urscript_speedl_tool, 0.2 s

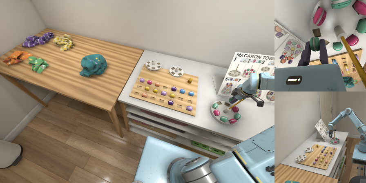R 600 633 368, 1 100 -1, -57 0 -82, 24. Base. Camera 712, 0 82 57, 100 0 0

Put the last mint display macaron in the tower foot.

speedl(in_tool([-0.004, 0.003, 0.041, 0.00, 0.00, 0.00]), a=5)
rq_move(191)
set_base([0.000, 0.000, 0.00])
